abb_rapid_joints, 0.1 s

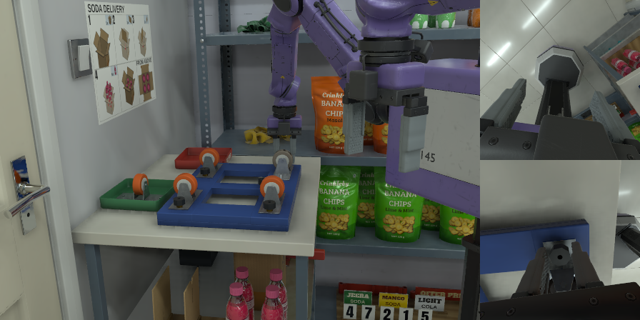R joints 151 22 -86 124 57 -48 -164, 87 -592 60, 0 0 -100, -81 58 0, 34. L joints 143 29 72 112 104 101 -138, 356 47 265, 0 0 -100, 0 -100 0, 94. Torso joints 734. Base. Camera 822 514 447, -45 -85 -28, -88 48 -3
T_ROB_R: MoveAbsJ [151.3,21.5,-86.5,124.3,56.7,-48.2,-164.2], vmax, fine, tool0;
T_ROB_R: g_MoveTo 34.0;
T_ROB_L: MoveAbsJ [142.9,28.9,71.6,112.3,104.4,101.3,-138.2], vmax, fine, tool0;
T_ROB_L: g_MoveTo 94.0;
Set_torso [733.7];
Set_base [0.0,0.0,0.0];

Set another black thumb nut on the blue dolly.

T_ROB_R: MoveAbsJ [146.4,21.3,-86.6,124.3,63.5,-51.8,-139.6], vmax, fine, tool0;
T_ROB_L: MoveAbsJ [142.9,28.8,71.6,112.2,104.4,101.3,-138.2], vmax, fine, tool0;
